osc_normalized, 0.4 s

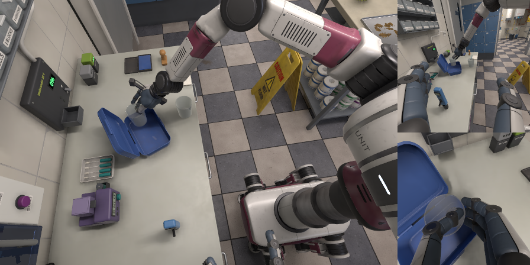R 692 -481 109, 65 -20 -73, -30 -95 0, 0, tips 0 -9 145, 23 4 146, 0 7 147, -23 4 146. L 427 76 319, 24 -96 -17, -96 -21 -20, 126, tips 0 76 145, 23 -74 147, 0 -74 147, -23 -74 147. Camera 500 29 818, -5 -44 -90, -99 15 -2

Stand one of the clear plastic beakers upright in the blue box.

[0.003, -0.002, -0.158, 0.000, 0.000, 0.000, 1.00, 0.000, 0.000, 0.000, 0.000, 0.000, 0.000, 0.000, 0.000, 0.000, 0.000, 0.000, 0.000, 0.000, 0.000, 0.000, 0.000, 0.000, 0.000, -1.00, 0.000, 0.000, 0.000, 0.000, 0.000, 0.000, 0.000, 0.000, 0.000, 0.000, 0.000, 0.000]
